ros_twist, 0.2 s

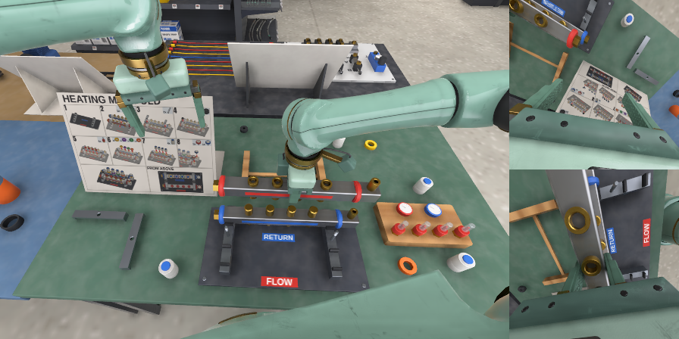R 371 -173 167, 1 0 -100, -96 28 -1, 36. L 491 66 314, 0 0 -100, 0 100 0, 110. Base. Camera 107 -18 629, 59 -14 -79, -23 -97 0

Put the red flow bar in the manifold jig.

right_twist: {linear: {x: -0.226, y: 0.078, z: -0.013}, angular: {x: 0.00, y: 0.00, z: -0.02}}
right_gripper: {position: 0.000}
left_twist: {linear: {x: 0.000, y: 0.000, z: 0.000}, angular: {x: 0.00, y: 0.00, z: 0.00}}
left_gripper: {position: 0.110}
cmd_vel: {linear: {x: 0.000, y: 0.000}, angular: {z: 0.00}}
